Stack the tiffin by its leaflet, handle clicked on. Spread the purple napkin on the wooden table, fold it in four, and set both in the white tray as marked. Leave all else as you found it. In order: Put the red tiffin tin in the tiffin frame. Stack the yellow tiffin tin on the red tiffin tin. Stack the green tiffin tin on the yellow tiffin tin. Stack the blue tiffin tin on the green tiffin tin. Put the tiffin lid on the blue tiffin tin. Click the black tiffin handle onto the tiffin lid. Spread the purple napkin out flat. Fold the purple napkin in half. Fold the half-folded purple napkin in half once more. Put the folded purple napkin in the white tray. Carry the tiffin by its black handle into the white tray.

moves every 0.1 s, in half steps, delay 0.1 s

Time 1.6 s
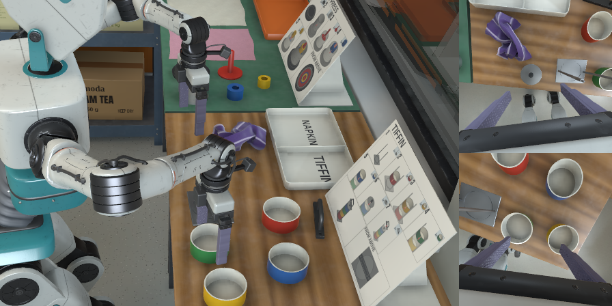C537 R504780530500600500536500407128e460693473 L487759625500600500536500407128e439703682

hold
R500494500 L500496500
R500482500e500482500 L500482500e500482500
R500466500e500464500 L500466500e500464500
R500454500e500456500 L500454500e500456500
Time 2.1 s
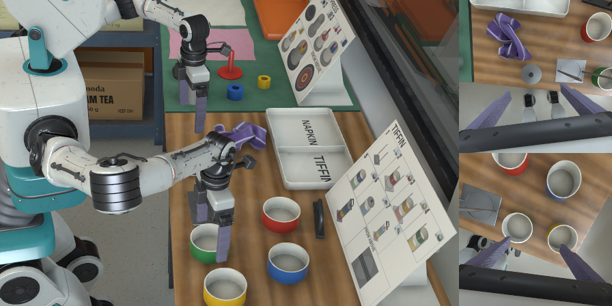C537 R504777530500600500536500407128e460691473 L487756625500600500536500407128e439701682

R500448500e497456500 L500448500e499454498
R500454500e497458500 L500452500e499458498
R500462500e500462500 L500462500e500462500
R500464500e503462500 L500466500e500464500
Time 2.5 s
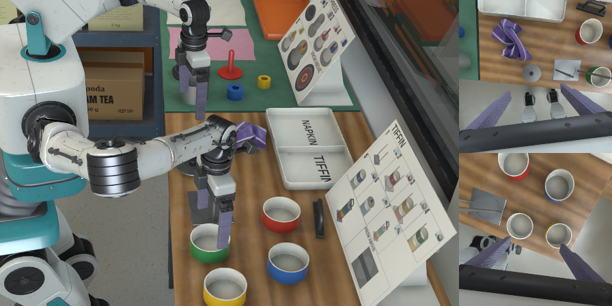C537 R504767530500600500536500407128e459682473 L487746625500600500536500407128e439691682

R500462500e500460500 L500462500e500460500
R500464500e500462500 L500462500e500462500
R500472500e503466500 L500472500e501468502
Re503478500 Le500482503
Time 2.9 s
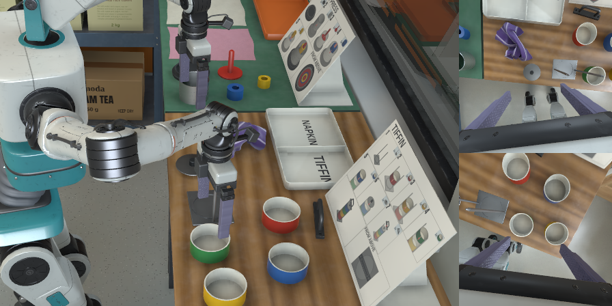C537 R504758530500600500536500407128e460671473 L487737625500600500536500407128e439681682

hold
hold
hold
hold
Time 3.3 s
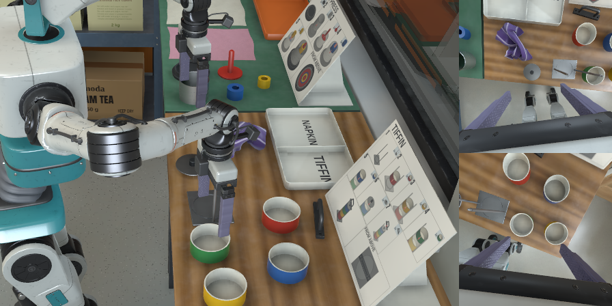C537 R504758530500600500536500407128e460671473 L487737625500600500536500407128e439681682

hold
Re498480510
Re496460519
Re493452526
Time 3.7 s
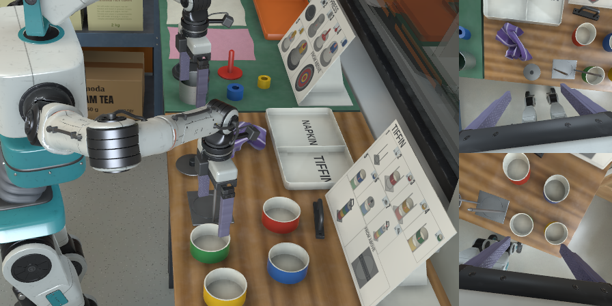C537 R504758530500600500536500407128e460669474 L487737625500600500536500407128e439681682

Re493452529
R496494495500500500494e489464517
R490482485e478484495
R481468469e460500474
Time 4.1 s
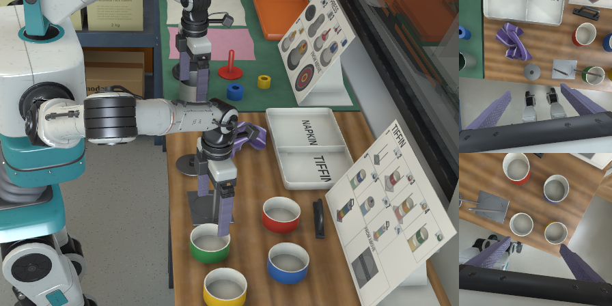C537 R503756529500600500536500407128e456659478 L487737625500600500536500407128e439680682

R471450454
R465438443
R461432436
R460428431e417498473
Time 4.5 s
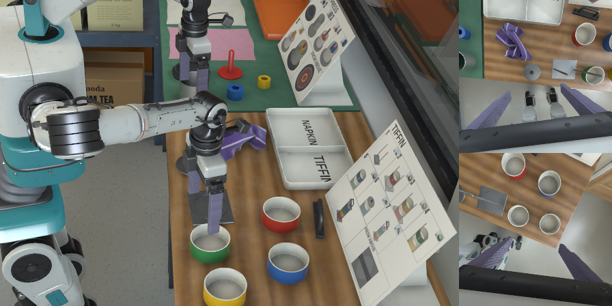C537 R498745519501600501536501407122e445661470 L487737625500600500536500407128e439681682

R459428433e416490484
R459430433
R461432436
R469444445
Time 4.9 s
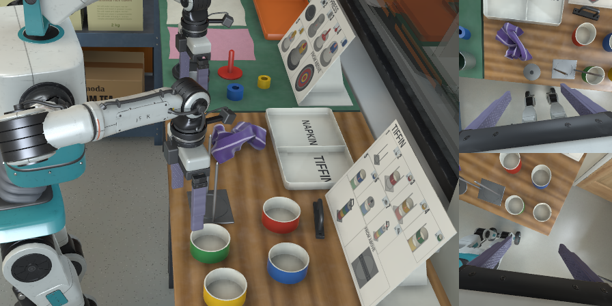C537 R489730505501600501536501407122e426661465 L487737625500600500536500407128e439681682

R478460461
R486476478
hold
hold
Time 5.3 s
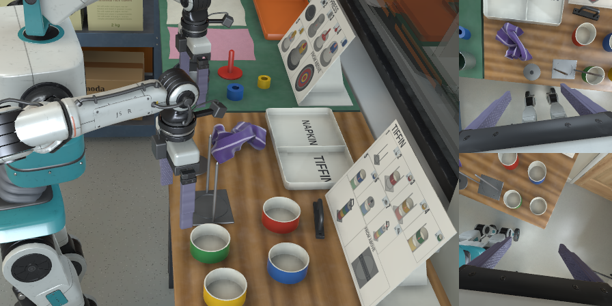C537 R485722498500600501536500407122e417661465 L487737625500600500536500407128e439681682

hold
hold
R504500499502500499500
R511502501506502498500
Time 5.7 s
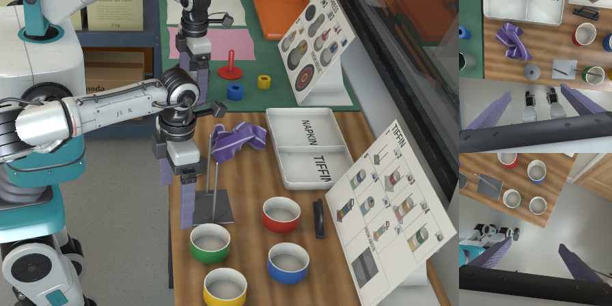C537 R485722498500600500536500407122e417661465 L487737625500600500536500407128e439681682

R518504503509502498500
R525506505512504495500e513528484
R532508507515506493500e515540477
R539510509519506492500e518544477
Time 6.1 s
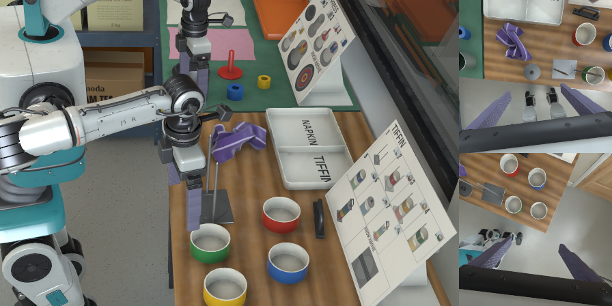C537 R490724499504599510533508406122e420667462 L487737625500600500536500407128e439680682

R546512511522504492500e524548479
R553514516523504493500e532556479
R561516522525506492500e539562481
R566518528526506494500e544566484
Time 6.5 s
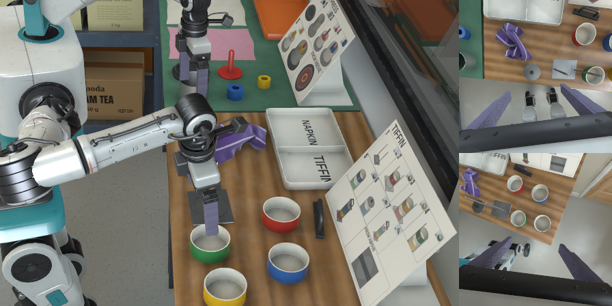C537 R500726502509596525531521407122e425675458 L487737625500600500536500407128e439681682

R569518536526506494500e552568490
R574516545528504492500e561568498
R579516554526504494500e565566506
R583514564526502497500e577560516
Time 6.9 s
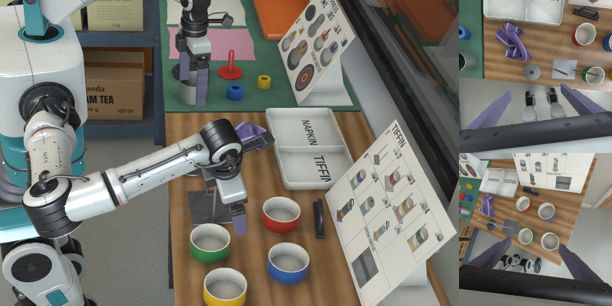C537 R516730510515589544529539412122e437690456 L487737625500600500536500407128e439680682

R584512575523500496500
R583508589520498496500e588550536
R579504600519496497500e587536547 Le498498501
R575500607516494497500e586522556
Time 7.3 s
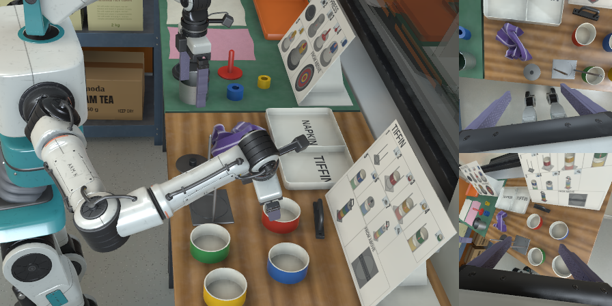C537 R536733531514579560531554422122e460705465 L487737625500600500536500407128e439680682

R567498611510492497500e587514566
R553502612502488499500e583502574
R542504611496484498500e578490580
R532502606492482496500e571480584
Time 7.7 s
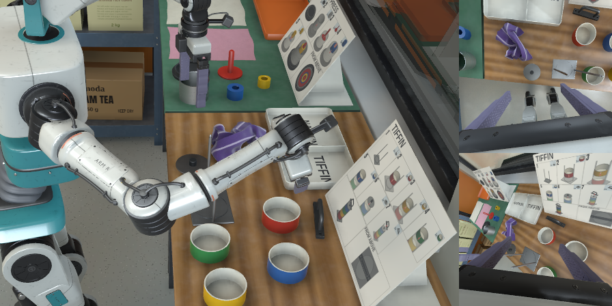C537 R548733556508577563538556427122e479706482 L487737625500600500536500407128e439680682

R527498600485482494500e559472586
R522492594482482491500e551462588 Le500498500
R515488586481482490500e541454586
R511488572477484491500e531456586
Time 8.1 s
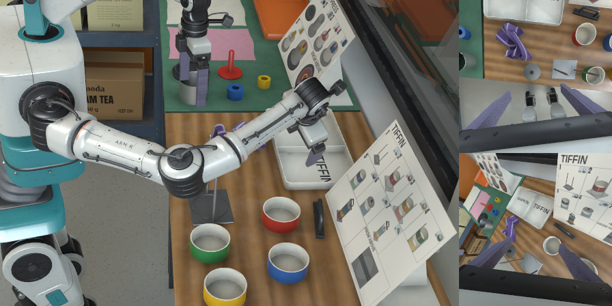C537 R553732575504583556550547427122e488700497 L487737625500600500536500407128e439680682

R505488553472482492500e521452584
R500492531469480492500e514452575
R495494507465478493500e506452569
R491494489462478495500e499454564
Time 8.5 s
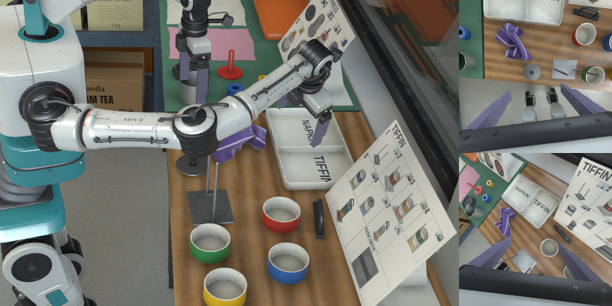C537 R554730584502593537563527427122e494690516 L487737625500600500536500407128e439680682

R490486479463480497500e497458558
R491480476467484499500e493462550
R492478475473488499500e492468543
R493480480479490500500e493476535
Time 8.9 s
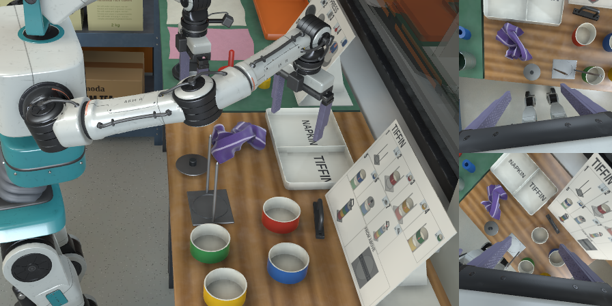C537 R551726579500600510574506433122e493679531 L487737625500600500536500407128e439680682

R494482484482492500500e492482528
R495486488487496500500
R498492494
hold
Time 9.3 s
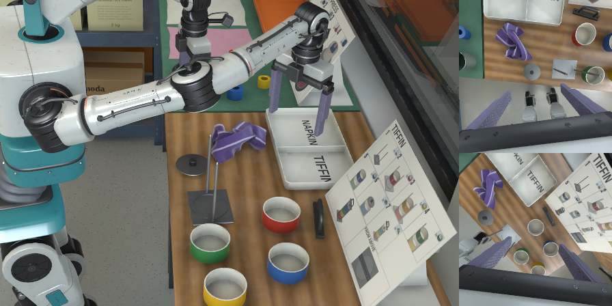C537 R550723577500600500576500436122e492676535 L487737625500600500536500407128e439680682

L500500500
hold
hold
R500516500 L485500510
R500538500 L470500523
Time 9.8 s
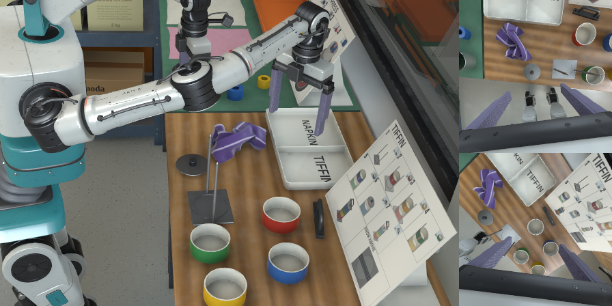C537 R550723577500600500576500436122e492676535 L486737625500600500536500407128e439680682

R500564500499500498500 L447500539
R498586501 L427500553
R500600500e510540471 L417500562
R500606500e509540477 L412500564
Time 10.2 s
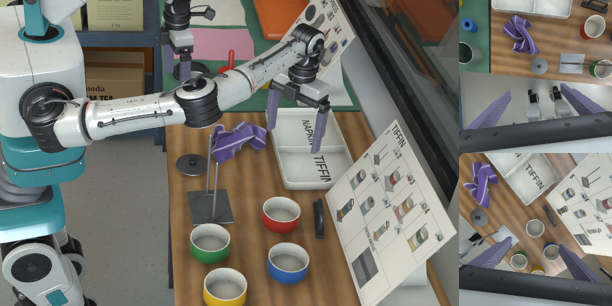C537 R550739577501600499577499436122e494682530 L473737635501600500536500407128e431681693

R500608500e509544482 L411498565
R499608498 L409498566
R500608500 L412500564
R500606500 L421500559
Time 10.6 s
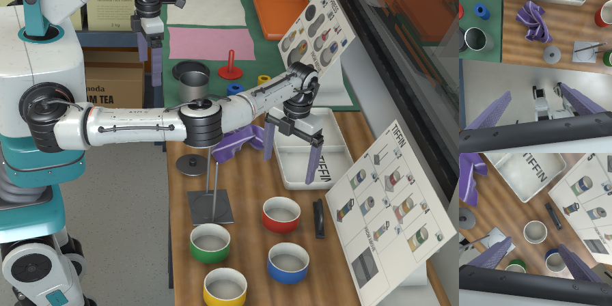C537 R550763577500600499576500436122e495692526 L454737649501600500536499407128e413683708

R500602500 L439500546
R500592500e501540504 L459500529
R500570500e502528509 L480500514
R500546500 L494500505
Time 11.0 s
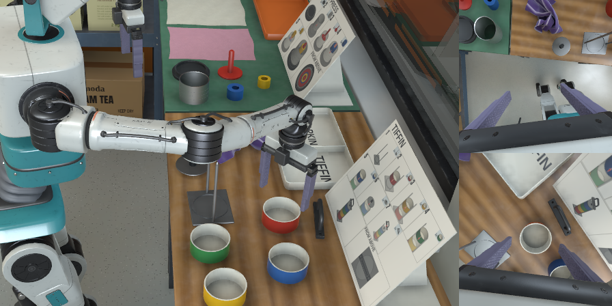C537 R550784577500600499576500436122e496703526 L442737658501600500536499407128e398686716

R500524500
hold
hold
hold
hold
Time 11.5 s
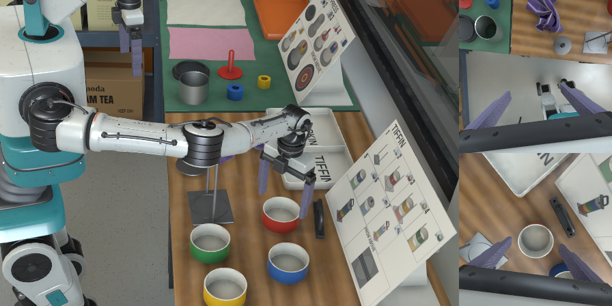C537 R550788577500600500576500436122e496706527 L442737658500600500536500407128e397686716

R502508499
R500520500
R500532500
R501538502
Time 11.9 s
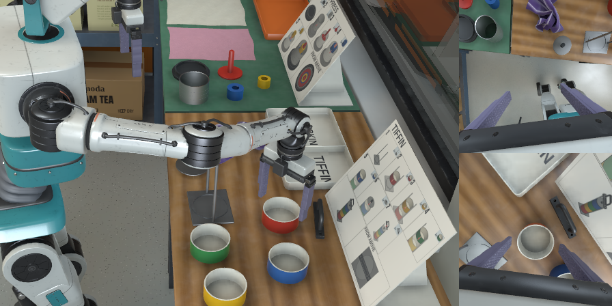C537 R550792577500600500576500436122e496708528 L442737658500600500536500407128e397686716

R500536500
R500526500
hold
hold
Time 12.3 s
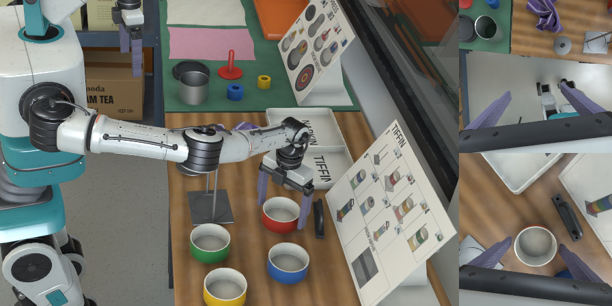C537 R550798577500600500576500436122e496711529 L442737658500600500536500407128e397686716

R500500500500498500463
hold
R500502500500500500500
hold
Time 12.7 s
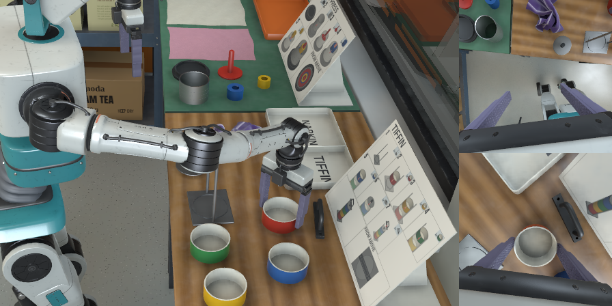C537 R550798577500600500577500436099e496711529 L442737658500600500536500407128e397686716

hold
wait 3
R500486500
R498466501
R490438503500494500500
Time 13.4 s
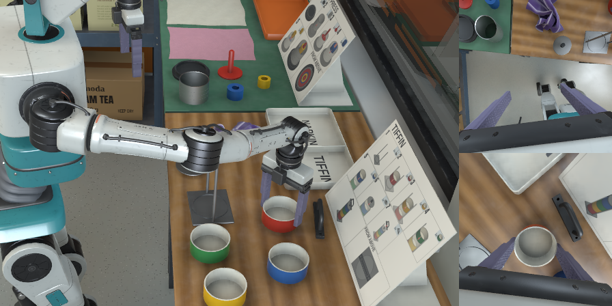C537 R550796577500600500577499436098e496711529 L442737658500600500536500407128e397686716

R475418505500486500500e502448472
R460408508500480500500
R448410510500474503500
R442412512500468503500
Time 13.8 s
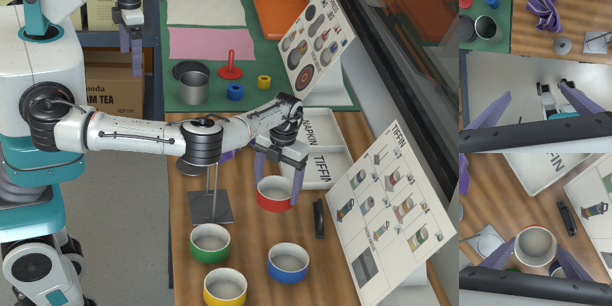C537 R544779578501600500584499446098e496701522 L442737658500600500536500407128e397686716

R438414513500466503500
R434416514498466501500e489458475
R434418514498466501500e489458481
R434418514500466503500e490458488
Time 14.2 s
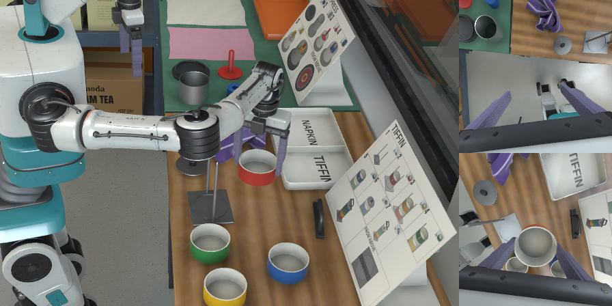C537 R528758581501600500596498472098e493689514 L442737658500600500536500407128e397686716

R435416516500464503500
R434416514500464503500
R434422514501466502500
R438440513500468500500
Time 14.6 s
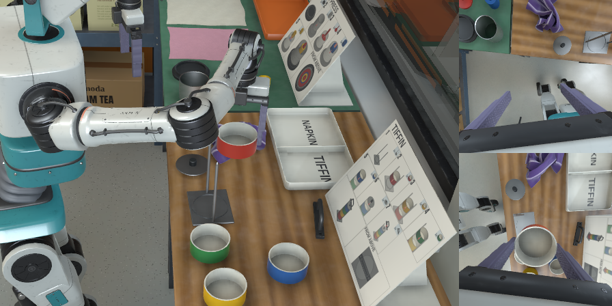C537 R513740584501600500600499498098e491682513 L442737658500600500536500407128e397686716

R443464514498470501500
R457500511500476503500
R471530506501484502500e500506494
R486542502500492500500
